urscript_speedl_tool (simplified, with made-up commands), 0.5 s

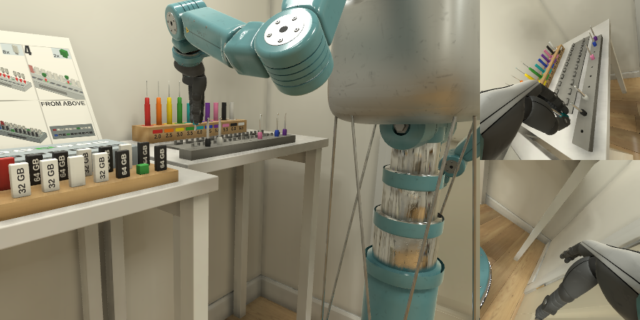R 533 392 1109, 0 100 1, -61 -1 79, 96, tips 15 -12 123, 21 106 124, 4 106 125. L -99 71 855, 0 100 0, 11 0 -99, 5, tips 16 -37 124, 23 -56 125, 7 -58 125. Base. Camera 962, 0 19 98, 100 -2 0

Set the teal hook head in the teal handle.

right: speedl(in_tool([0.000, 0.000, 0.000, 0.00, 0.00, 0.00]), a=5)
right: rq_move(0)
right: set_thumb([0.000, 0.000, 0.000])
right: set_index([0.000, 0.000, 0.000])
right: set_middle([0.000, 0.000, 0.000])
left: speedl(in_tool([0.012, -0.226, -0.074, 0.01, 0.00, -0.17]), a=5)
left: rq_move(255)
left: set_thumb([0.000, -0.004, -0.001])
left: set_index([0.000, 0.000, 0.000])
left: set_middle([0.000, 0.002, 0.000])
set_base([0.000, 0.000, 0.000])
